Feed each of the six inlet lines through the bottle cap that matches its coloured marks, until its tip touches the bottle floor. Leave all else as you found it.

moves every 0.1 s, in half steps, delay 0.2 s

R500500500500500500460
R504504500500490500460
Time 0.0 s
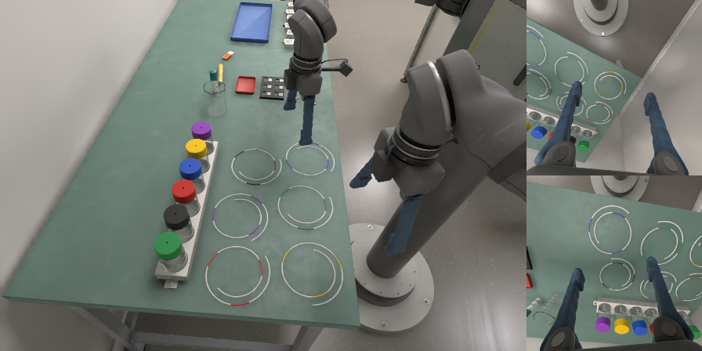C549 R528635410500600500524500403124e540563492 L555616329500600500524500403124e610560266

R512508503500476500460
R518512506500462500500
R519514506500454500500
R521514506500452500460
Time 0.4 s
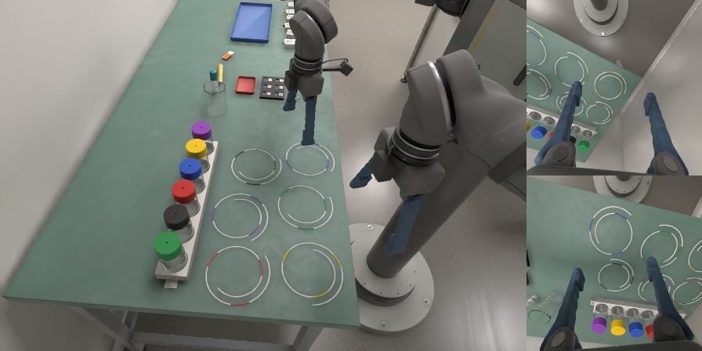C549 R530636410500600500534500406113e540565493 L555616329500600500524500403124e610560266

R519514506500452500460
R521514506500452500460
R521516506500452500460
R521516506500452500460
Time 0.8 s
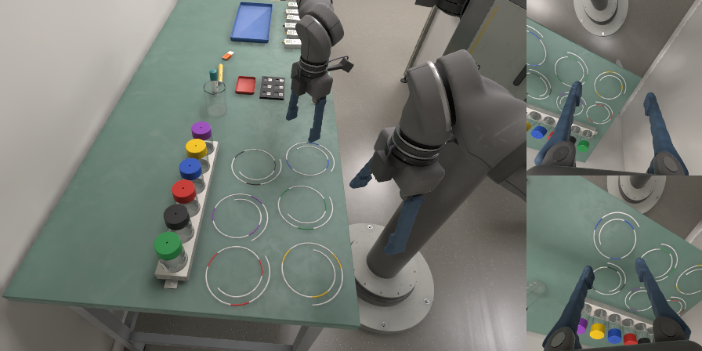C549 R533639411500600500559500420084e541568494 L555616329500600500524500403124e610560266

R521516506500452500460
R519518506500454500469
R519518506500454500500
R521520506502452500500
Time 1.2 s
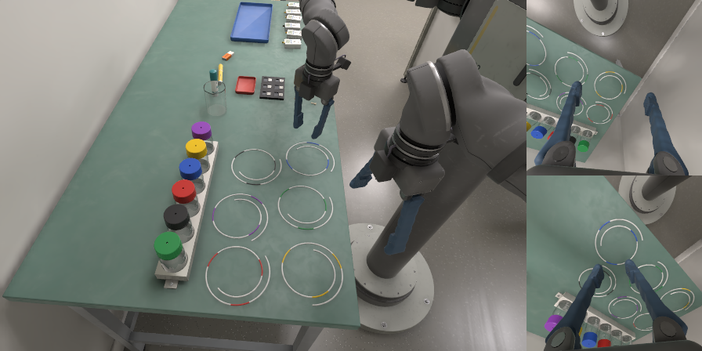C549 R537641412500600500580500439044e541572496 L555616329500600500524500403124e610560266

R521520506502452500500e504530504
R522520504500452500500
R519522506500452500500
R521522506500452500500
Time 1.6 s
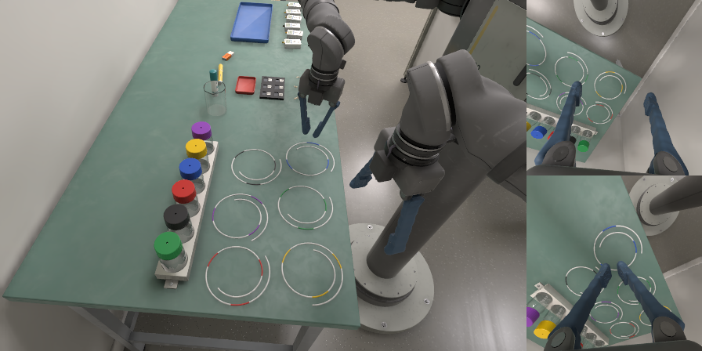C549 R540645413500600500593500464013e542577496 L555616329500600500524500403124e610560266

R521522506500452500500
R522524504500454500500
R521524506500454500500
R521526506500452500500
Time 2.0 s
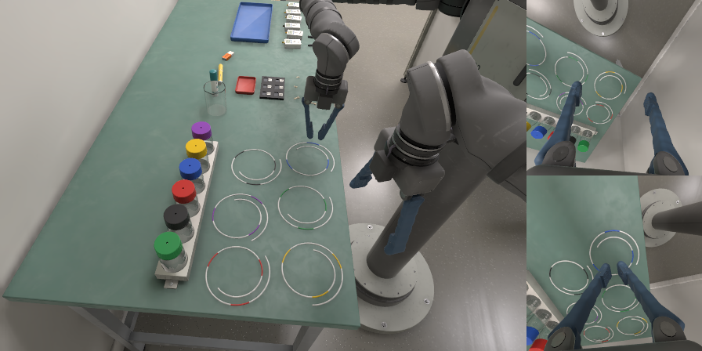C549 R544648414500600500600500492013e543581498 L555616329500600500524500403124e610560266

R519526506500452500500
R519534506500452500500
R518546504500454500500
R514560503500462500500e516554504
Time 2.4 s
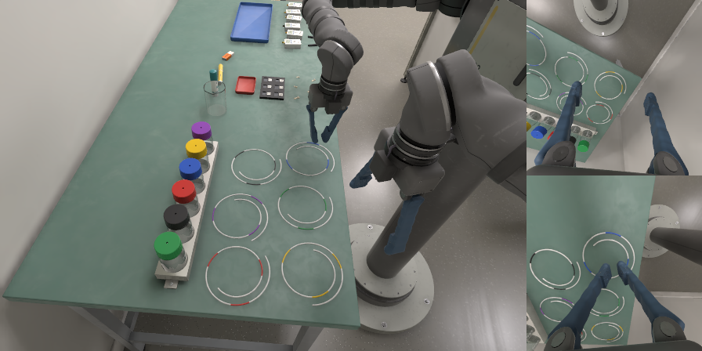C549 R547653415500600500598500520013e544586498 L555616329500600500524500403124e610560266

R508570503500472500500e518558502
R504558502500482500500e516548502
R502536500
hold
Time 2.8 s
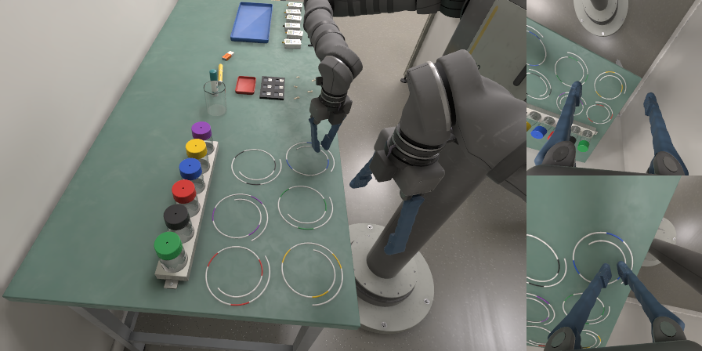C549 R549665416500600500592500539013e547595499 L555616329500600500524500403124e610560266

hold
R500500500
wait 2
R498502500
R498506500
R498510500
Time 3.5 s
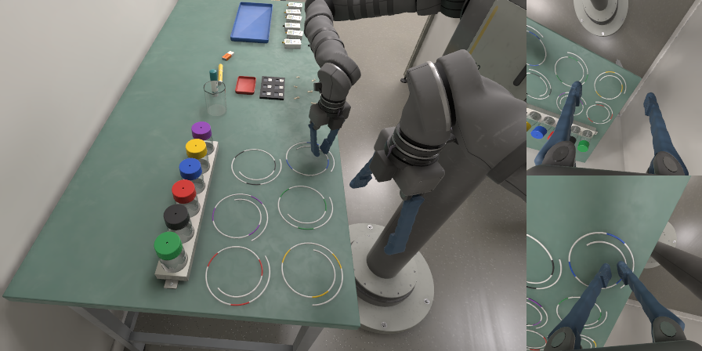C549 R549665416500600500592500539013e548596499 L555616329500600500524500403124e610560266

R498510500
R496510500
R496510500
R496510500
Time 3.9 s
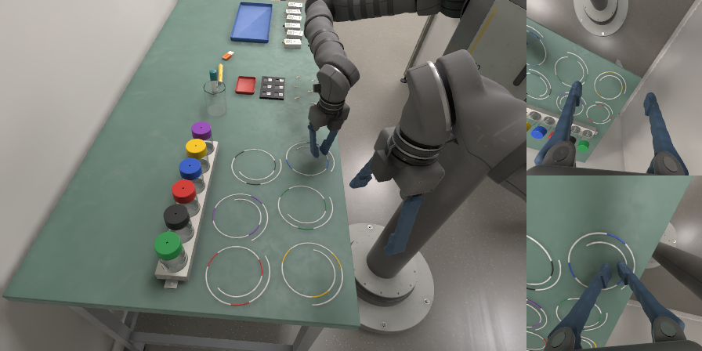C549 R549667416500600500592500539013e548597499 L555616329500600500524500403124e610560266

R498510500
R500510500
R502510500
R502510500
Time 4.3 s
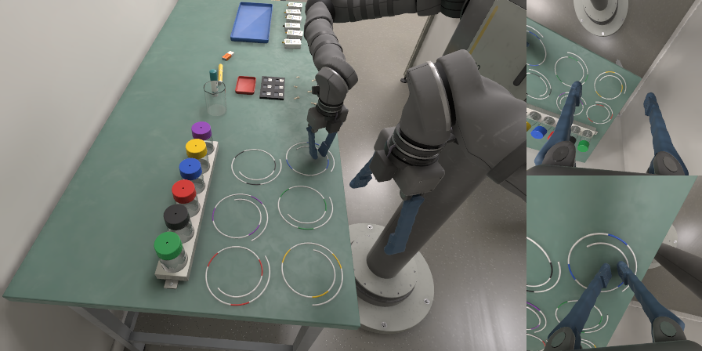C549 R548669415500600500592500539013e548598499 L555616329500600500524500403124e610560266

R500510500
R500510500
R498508498
R500508498
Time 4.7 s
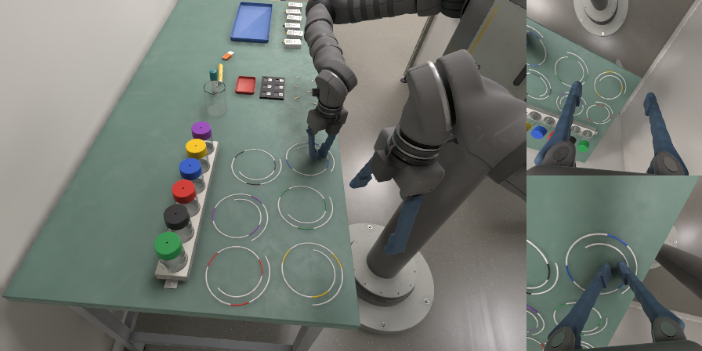C549 R548670416500600500592500539013e549599499 L555616329500600500524500403124e610560266

R500500500
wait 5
R510488503
R521478508
R535476514
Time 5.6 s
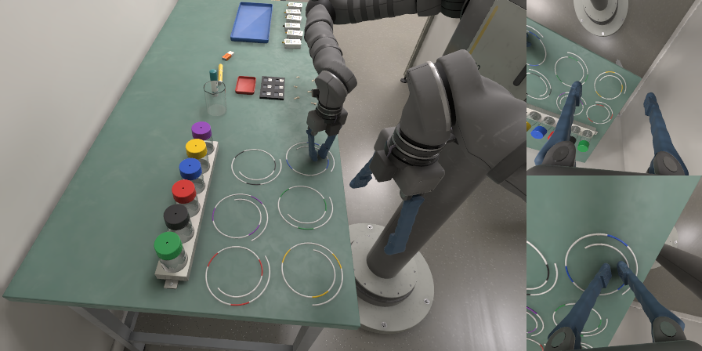C549 R548671416500600500592500539013e549599499 L555616329500600500524500403124e610560266

R547486517
R552494519
R550498519
R535498514
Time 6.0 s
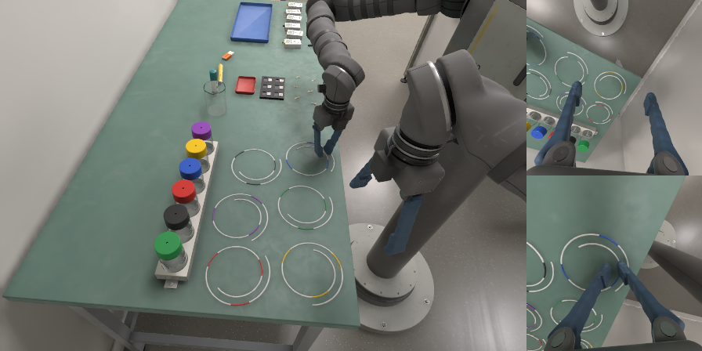C549 R554667418500600500592501539013e549597501 L555616329500600500524500403124e610560266

hold
R506500503
hold
hold
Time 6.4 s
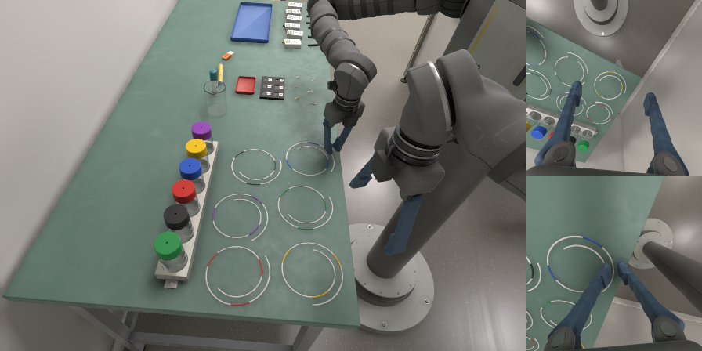C549 R560667420500600500592501539013e550597503 L555616329500600500524500403124e610560266

hold
R500508500
R500514500
R500520500
R500520500500502500487
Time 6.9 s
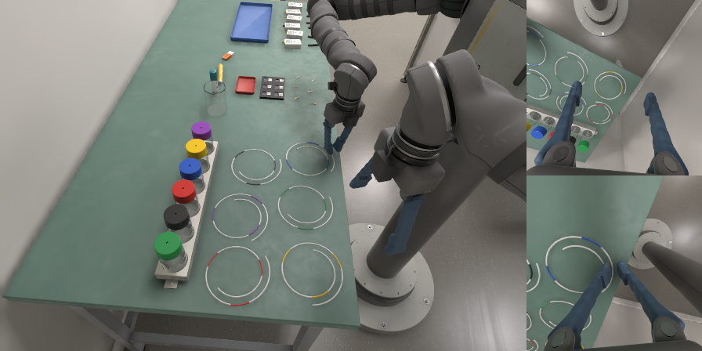C549 R560668420500600500592500539013e550598503 L555616329500600500524500403124e610560266

R498516500500514500500
R498510500500530500500
R500506500500540500500
R502502498500544500500
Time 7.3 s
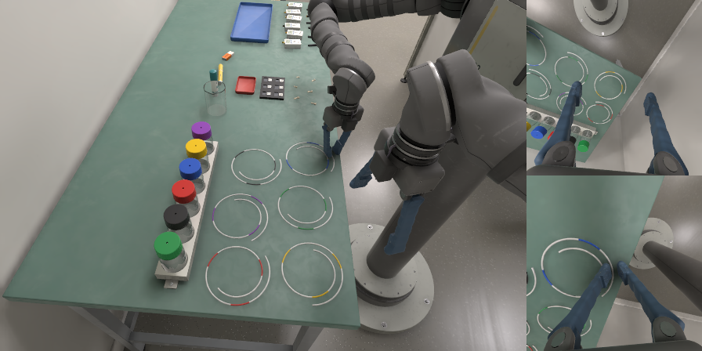C549 R560671420500600500594500533000e551599503 L555616329500600500524500403124e610560266

R503502490500544500500
R504502482500546500500
R505502474500546500500
R505502472500546500500
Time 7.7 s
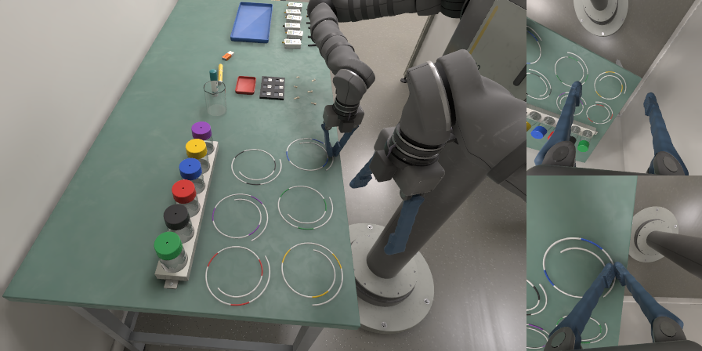C549 R560671418500600500600500504000e550599501 L555616329500600500524500403124e610560266

R505502470500544500500
R503502470500540500513e489508471
R502500478500518500500
R501500488500492498500
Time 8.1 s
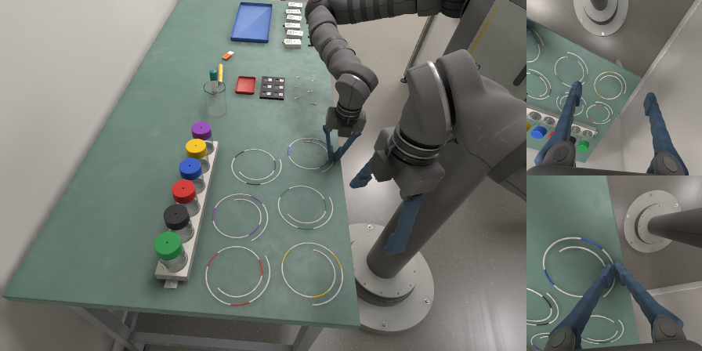C549 R561671414500600500598500481000e547599496 L555616329500600500524500403124e610560266

R508500497500476500500
R520500498500472500500
R545502496500478500500
R557502496
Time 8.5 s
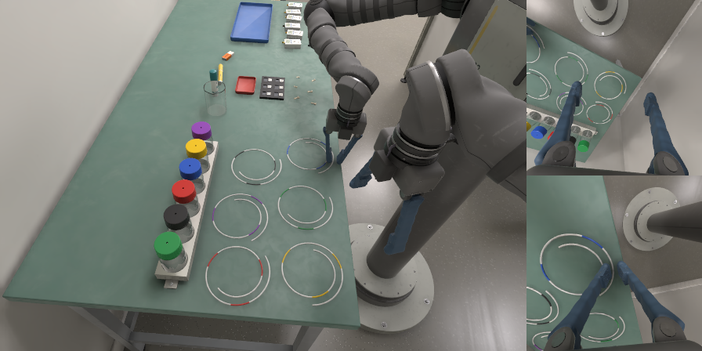C549 R562671412500600500599500490013e547600494 L555616329500600500524500403124e610560266

R549502497
R528502497
hold
hold
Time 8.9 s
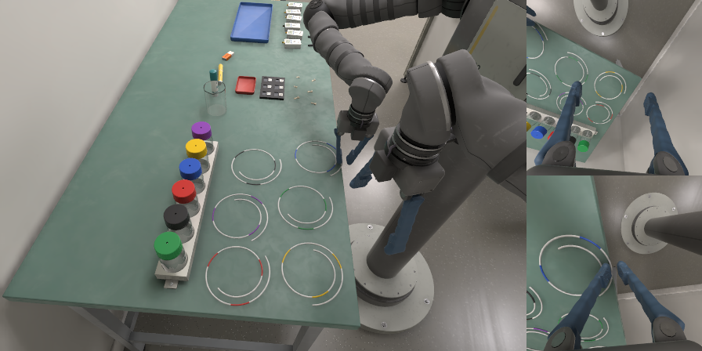C549 R569671412499600500600501493013e547601492 L555616329500600500524500403124e610560266

hold
hold
R508502499500504498500
R514504497500506500500
R518504498500506500500
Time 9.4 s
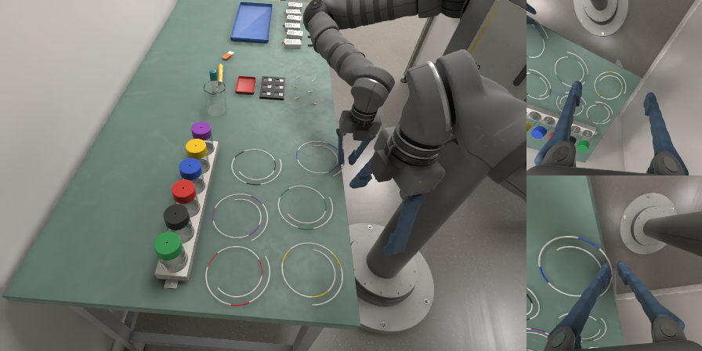C549 R570671412500600500600500493013e547601492 L555616329500600500524500403124e610560266

R514504499
R506506499
R502508500
hold
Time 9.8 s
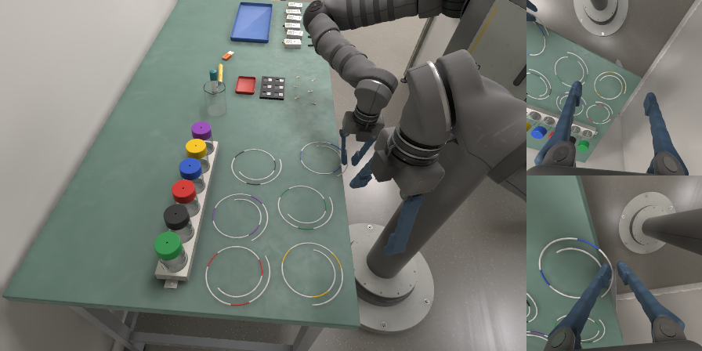C549 R572671412500600500600500490013e547602491 L555616329500600500524500403124e610560266

hold
hold
R500500500500500500487
hold
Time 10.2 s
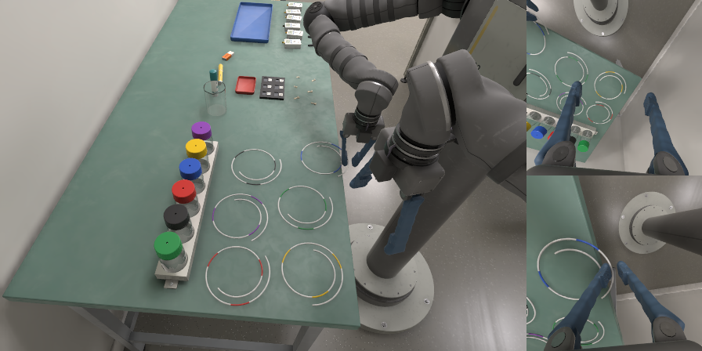C549 R572672412500600500600500490013e547602491 L555616329500600500524500403124e610560266

hold
hold
hold
hold
hold
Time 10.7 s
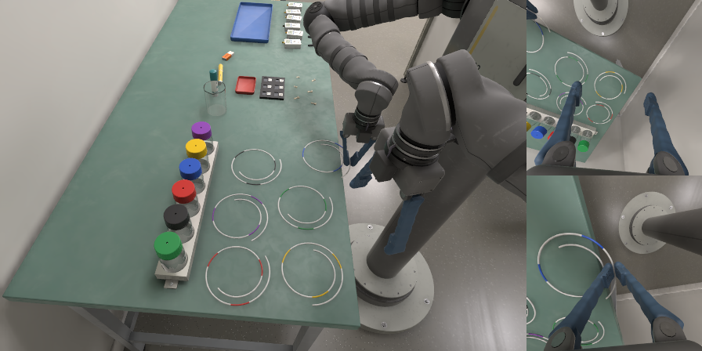C549 R572672412500600500600500490002e547602491 L555616329500600500524500403124e610560266

hold
R492468501
R482434500
R468402503502494500500e474426501
R457390504504490498500e472414499
R447384505506484499500e474406499
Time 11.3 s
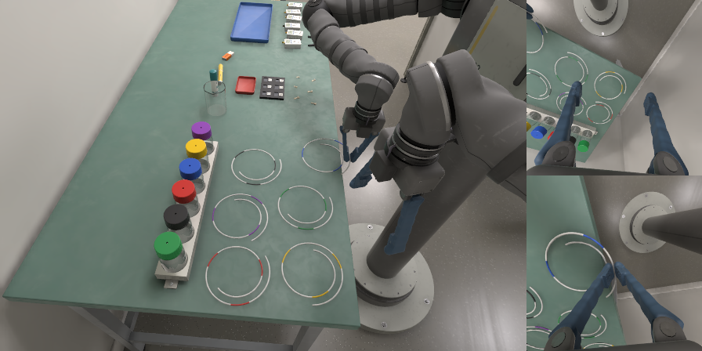C549 R570664412500600500600500491002e544596491 L555616329500600500524500403124e610560266

R437384504508480499500e476402496
R428388499510474499500e479404488
R416394494512470499500e482412480
R405404486514464501500e483424466
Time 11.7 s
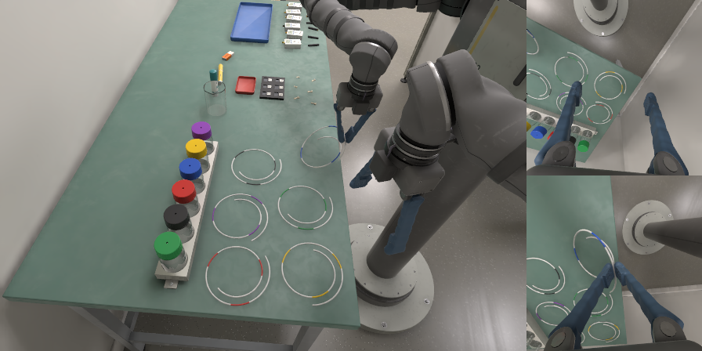C549 R560644412500600504600500502001e540580491 L555616329500600500524500403124e610560266

R398416480516458504500
R392432473516454504500
R391446469516454506500
R391458467515454508500
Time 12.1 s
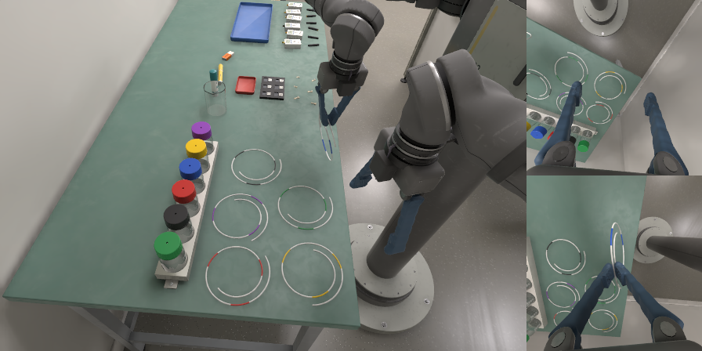C549 R543629409498599512597499525002e538568485 L555616329500600500524500403124e610560266

R393464465515452510500e488492438
R393468463513452509500e490504439
R393470463513452511500e492512441
R391472463511454511500
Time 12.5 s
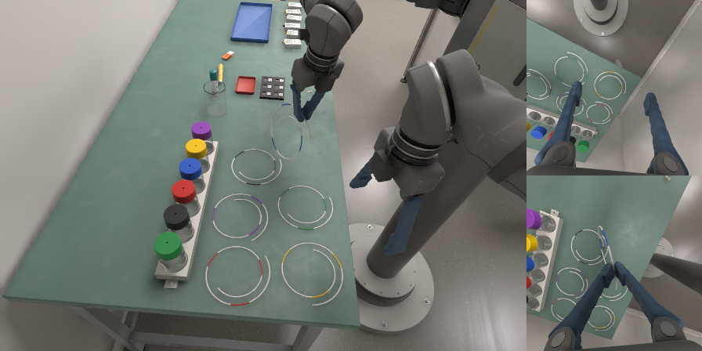C549 R525622403490598519586499551002e536565474 L555616329500600500524500403124e610560266

R391476463511454513500e495508447
R391478463511454513500
R391478463511452515500
R391480463508452517500e501532452
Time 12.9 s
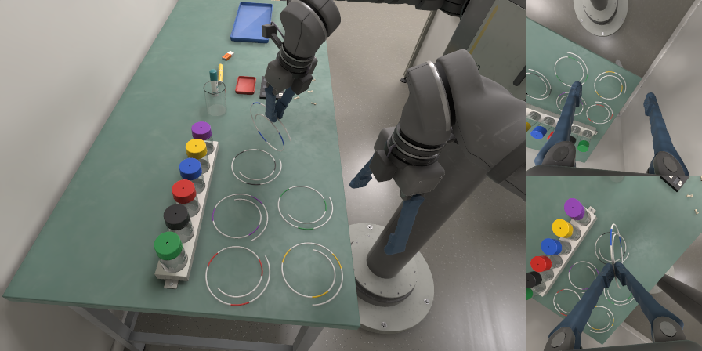C549 R507618397480596521570499572002e535567464 L555616329500600500524500403124e610560266

R391482463508452517500e502534456
R391484463506452517500e504540456
R391484461506452519500
R389486461504452519500
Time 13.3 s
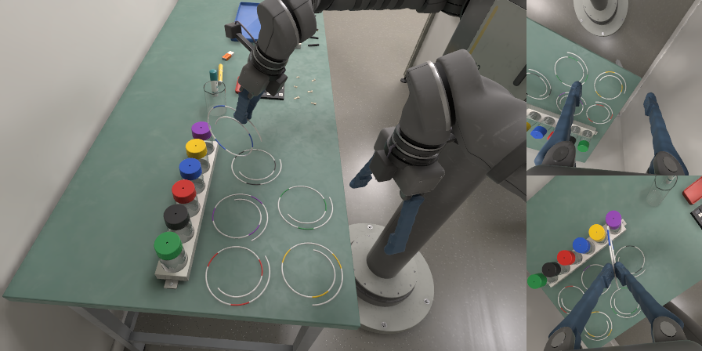C549 R488614390467593519547499588001e535571456 L555616329500600500524500403124e610560266

R385486460504452521500
R379490464502454520500
R373498467502458518500
R373512479500470516500
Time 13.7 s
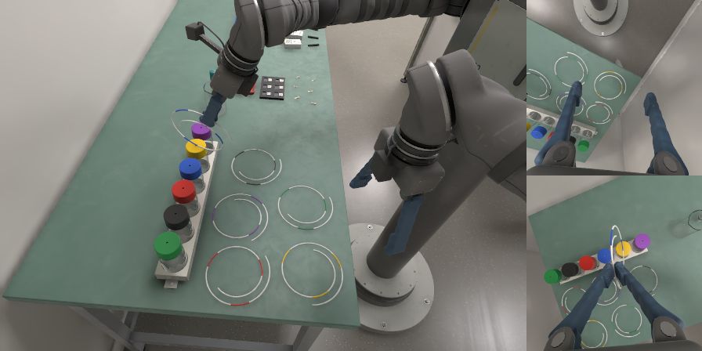C549 R467611383455589509518499598001e537577447 L555616329500600500524500403124e610560266

R385528488499480512500
R414548497
R446564501
R474568501
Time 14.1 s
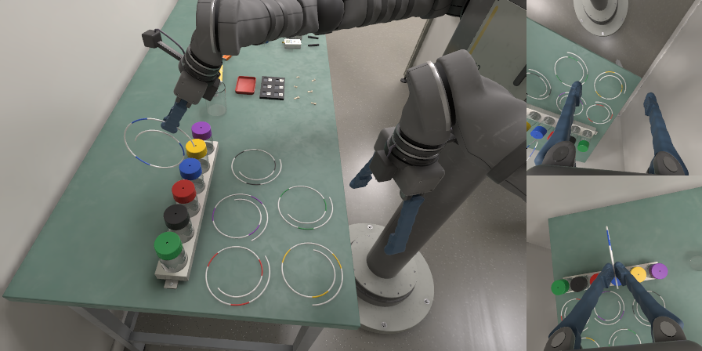C549 R449617381450587504507499600001e538575439 L555616329500600500524500403124e610560266

R488562501
R496542500
hold
hold
